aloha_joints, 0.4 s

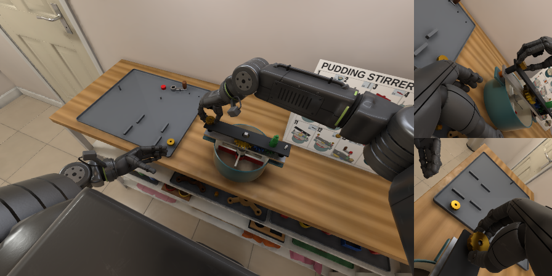R joints 86 1 -94 76 97 -51 -17, 471 178 159, -1 -2 -100, 4 100 -2, 19, tips 12 23 104, 20 55 105, 5 54 105, -9 34 53, -17 33 47. L joints -44 13 37 129 104 -58 30, 299 265 126, 29 -96 -3, -89 -29 36, 81, tips 13 10 103, 18 -89 104, 3 -90 105, -11 -90 102, -24 -88 86. Torso joints 777. Base. Camera 119 32 588, 54 24 -81, 41 -91 0
[-0.766, 0.229, 0.637, 2.243, 1.809, -1.017, 0.528, 1.00, 0.013, 0.010, 0.103, 0.018, -0.089, 0.104, 0.003, -0.090, 0.105, -0.011, -0.090, 0.102, -0.024, -0.088, 0.086, 1.502, 0.025, -1.635, 1.330, 1.691, -0.888, -0.292, 0.23, 0.012, 0.023, 0.104, 0.020, 0.055, 0.105, 0.005, 0.054, 0.105, -0.009, 0.034, 0.053, -0.017, 0.033, 0.047, 0.777, 0.000, 0.000, 0.000]

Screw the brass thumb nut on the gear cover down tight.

[-0.765, 0.229, 0.638, 2.243, 1.809, -1.018, 0.529, 1.00, 0.013, 0.010, 0.103, 0.018, -0.089, 0.104, 0.003, -0.090, 0.105, -0.011, -0.090, 0.102, -0.024, -0.088, 0.086, 1.571, -0.040, -1.720, 1.569, 0.965, -1.172, 1.269, 0.04, 0.016, 0.051, 0.092, 0.018, 0.040, 0.100, 0.004, 0.039, 0.098, -0.008, 0.034, 0.050, -0.018, 0.034, 0.044, 0.777, 0.000, 0.000, 0.000]
